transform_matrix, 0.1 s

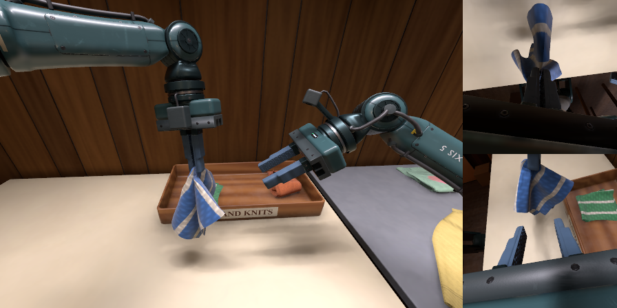R 419 -97 1007, 3 83 -55, 100 -3 1, 43. L 433 41 1021, -24 -8 -97, -30 -94 15, 3. Base. Camera 120 -6 1212, 88 -6 -47, -7 -100 0
right matrix: 0.007 0.999 0.034 0.419 0.551 -0.032 0.834 -0.097 0.834 0.013 -0.551 1.007; gripper: 0.043
left matrix: 0.923 -0.298 -0.242 0.433 -0.325 -0.942 -0.079 0.041 -0.204 0.151 -0.967 1.021; gripper: 0.003
base: 0.000 0.000 0.000

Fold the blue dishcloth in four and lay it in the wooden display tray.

right matrix: 0.010 1.000 0.026 0.418 0.608 -0.026 0.794 -0.093 0.794 0.008 -0.608 1.016
left matrix: 0.975 -0.049 -0.218 0.429 -0.096 -0.972 -0.214 0.047 -0.202 0.229 -0.952 1.023; gripper: 0.004
